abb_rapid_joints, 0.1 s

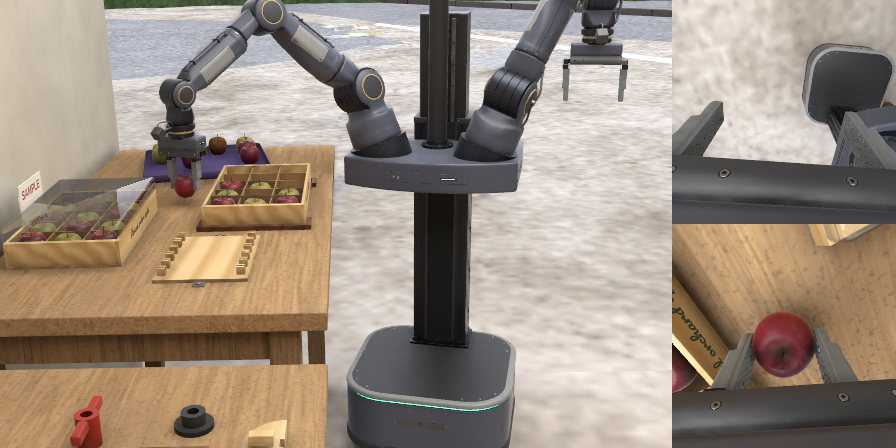R joints 35 37 -6 73 -14 59 -27, 450 -549 48, 0 0 -100, -11 -99 0, 52. L joints -17 -20 -31 110 -30 84 -11, 253 399 251, 0 0 -100, 0 -100 0, 110. Torso joints 522. Base. Camera 2260 337 578, -92 -26 -31, -26 96 -3
T_ROB_R: MoveAbsJ [35.1,37.1,-5.5,72.5,-14.3,58.6,-26.6], vmax, fine, tool0;
T_ROB_R: g_MoveTo 52.3;
T_ROB_L: MoveAbsJ [-16.7,-20.4,-31.0,110.0,-30.1,83.8,-10.8], vmax, fine, tool0;
T_ROB_L: g_MoveTo 110.0;
Set_torso [521.7];
Set_base [0.0,0.0,0.0];

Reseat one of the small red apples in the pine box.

T_ROB_R: MoveAbsJ [31.0,33.4,-6.1,74.3,-14.7,61.6,-21.6], vmax, fine, tool0;
T_ROB_R: g_MoveTo 47.4;
Set_base [-0.2,-0.1,0.0];
